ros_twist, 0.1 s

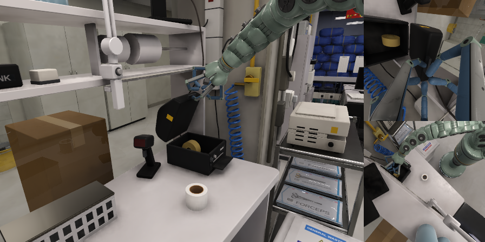R 792 168 1154, 65 40 -65, 75 -22 62, 9, tips 0 0 191, 15 -5 133, 9 13 134, -9 13 133, -15 -5 133. Camera -64 380 1331, 94 -17 -31, -19 -98 -3

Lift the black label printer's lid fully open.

twist: {linear: {x: 0.029, y: 0.029, z: 0.022}, angular: {x: 0.00, y: 0.00, z: 0.00}}
gripper: {position: 0.010}
thumb: {thumb_x: 0.000, thumb_y: 0.000, thumb_z: 0.000}
index: {index_x: 0.000, index_y: 0.000, index_z: 0.000}
middle: {middle_x: 0.000, middle_y: 0.000, middle_z: 0.000}
ring: {ring_x: 0.000, ring_y: 0.000, ring_z: 0.000}
little: {little_x: 0.000, little_y: 0.000, little_z: 0.000}
